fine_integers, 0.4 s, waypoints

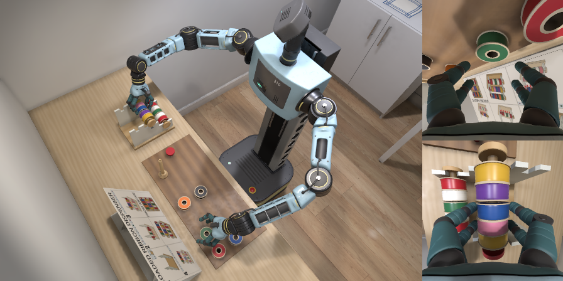R 569 -360 148, 24 32 -92, 97 1 26, 49, tips 19 -31 130, 19 33 131, -19 33 131, -19 -32 131. L 650 274 70, 47 -43 -77, 68 74 0, 73, tips 19 45 131, 19 -45 132, -19 -43 131, -19 44 131. Base. Camera 860 524 1333, -33 -40 -86, -81 59 4
56866,-35994,14824,-20865,-21974,-6304,4857,1871,-3143,13024,1857,3334,13091,-1857,3258,13078,-1857,-3230,13069,65008,27376,6992,8956,23031,-3249,7339,1857,4458,13125,1857,-4502,13160,-1857,-4338,13090,-1857,4384,13123,0,0,0

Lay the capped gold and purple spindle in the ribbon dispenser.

56846,-36017,14446,-20968,-21888,-6300,3398,1865,-1201,12496,1857,37,11990,-1857,87,11999,-1857,-158,12016,64999,27368,6999,8955,23029,-3252,7298,1857,4452,13125,1857,-4466,13162,-1857,-4331,13063,-1857,4419,13121,0,7,1
